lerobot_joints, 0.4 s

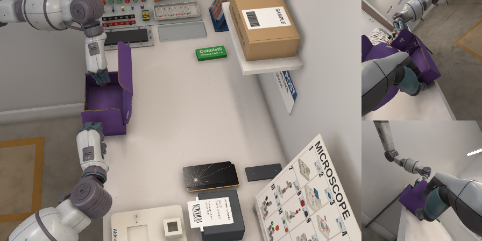R joints 70 35 -32 94 118 -58 -79, 758 -40 66, 24 71 -66, -12 70 71, 23, tips 22 28 153, 22 88 154, 9 54 93. L joints 85 45 -41 93 88 -81 -60, 782 224 30, 19 3 -98, 0 100 3, 0, tips 23 -45 153, 25 -69 154, 8 -57 78. Torso joints 327. Base. Camera 893 -789 1132, 9 59 -81, 99 -15 0
{"right_j1.pos": 70.3, "right_j2.pos": 34.7, "right_j3.pos": -31.8, "right_j4.pos": 93.8, "right_j5.pos": 118.2, "right_j6.pos": -57.9, "right_j7.pos": -79.1, "right_grip.pos": 20, "right_thumb_x.pos": 21.6, "right_thumb_y.pos": 27.7, "right_thumb_z.pos": 153.2, "right_index_x.pos": 22.5, "right_index_y.pos": 88.3, "right_index_z.pos": 154.4, "right_middle_x.pos": 8.9, "right_middle_y.pos": 54.4, "right_middle_z.pos": 92.7, "left_j1.pos": 85.1, "left_j2.pos": 44.8, "left_j3.pos": -41.1, "left_j4.pos": 93.1, "left_j5.pos": 87.6, "left_j6.pos": -80.9, "left_j7.pos": -59.7, "left_grip.pos": 0, "left_thumb_x.pos": 22.5, "left_thumb_y.pos": -44.6, "left_thumb_z.pos": 152.9, "left_index_x.pos": 25.2, "left_index_y.pos": -68.7, "left_index_z.pos": 153.9, "left_middle_x.pos": 8.3, "left_middle_y.pos": -56.5, "left_middle_z.pos": 78.2, "t1.pos": 327.2, "forward.pos": 0.0, "left.pos": 0.0, "turn_left.pos": 0.0}

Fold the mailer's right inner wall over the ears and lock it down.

{"right_j1.pos": 71.4, "right_j2.pos": 33.7, "right_j3.pos": -32.9, "right_j4.pos": 94.1, "right_j5.pos": 117.2, "right_j6.pos": -56.7, "right_j7.pos": -77.9, "right_grip.pos": 20, "right_thumb_x.pos": 21.5, "right_thumb_y.pos": 27.4, "right_thumb_z.pos": 153.2, "right_index_x.pos": 21.2, "right_index_y.pos": 89.8, "right_index_z.pos": 155.3, "right_middle_x.pos": 9.0, "right_middle_y.pos": 54.3, "right_middle_z.pos": 92.7, "left_j1.pos": 85.0, "left_j2.pos": 44.7, "left_j3.pos": -41.1, "left_j4.pos": 93.0, "left_j5.pos": 87.8, "left_j6.pos": -80.8, "left_j7.pos": -59.8, "left_grip.pos": 0, "left_thumb_x.pos": 23.8, "left_thumb_y.pos": -62.4, "left_thumb_z.pos": 146.8, "left_index_x.pos": 27.5, "left_index_y.pos": -54.6, "left_index_z.pos": 148.0, "left_middle_x.pos": 8.8, "left_middle_y.pos": -55.9, "left_middle_z.pos": 79.1, "t1.pos": 327.0, "forward.pos": 0.0, "left.pos": 0.0, "turn_left.pos": 0.0}
